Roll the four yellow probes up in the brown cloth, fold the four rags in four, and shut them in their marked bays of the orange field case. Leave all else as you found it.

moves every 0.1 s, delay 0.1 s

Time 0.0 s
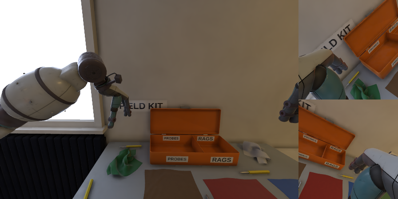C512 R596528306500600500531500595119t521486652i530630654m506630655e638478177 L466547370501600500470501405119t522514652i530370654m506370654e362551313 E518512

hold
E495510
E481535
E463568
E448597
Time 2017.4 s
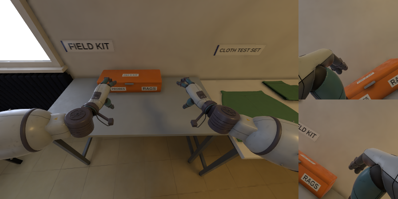C545 R547603364481571568481429568119t521486652i530630653m505630655e660582245 L446603363506571570495571429119t522514652i530370654m505370655e337561260 E500545

hold
hold
hold
hold
hold
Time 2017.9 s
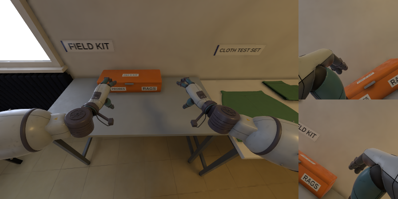C545 R547603364481571568481429568119t521486652i530630653m505630655e660582245 L446603363506571570495571429119t522514652i530370654m505370655e337561260 E500545

done
